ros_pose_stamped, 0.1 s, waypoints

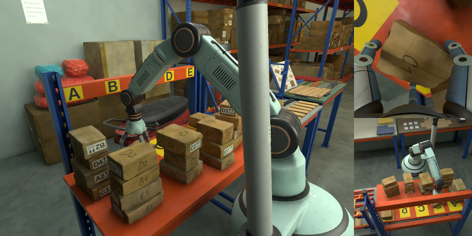R 504 137 64, -1 0 -100, -35 94 0, 136, tips 0 -78 147, 67 39 147, -63 36 147. Base. Camera -238 573 545, 68 -63 -37, -68 -73 -2
pose: {position: {x: 0.5041, y: 0.1373, z: 0.0639}, orientation: {x: 0.175, y: -0.984, z: 0.001, w: 0.003}}
gripper: {position: 0.1362}
thumb: {thumb_x: 0.0000, thumb_y: -0.0782, thumb_z: 0.1466}
index: {index_x: 0.0665, index_y: 0.0387, index_z: 0.1468}
middle: {middle_x: -0.0635, middle_y: 0.0363, middle_z: 0.1469}
base: {forward: 0.0000, left: 0.0000, turn_left: 0.000}

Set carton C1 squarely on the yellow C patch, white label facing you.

pose: {position: {x: 0.5038, y: 0.1368, z: 0.0593}, orientation: {x: 0.176, y: -0.984, z: 0.001, w: 0.002}}
gripper: {position: 0.1257}
thumb: {thumb_x: 0.0000, thumb_y: -0.0730, thumb_z: 0.1466}
index: {index_x: 0.0615, index_y: 0.0351, index_z: 0.1466}
middle: {middle_x: -0.0586, middle_y: 0.0338, middle_z: 0.1467}
base: {forward: 0.0002, left: 0.0004, turn_left: 0.000}
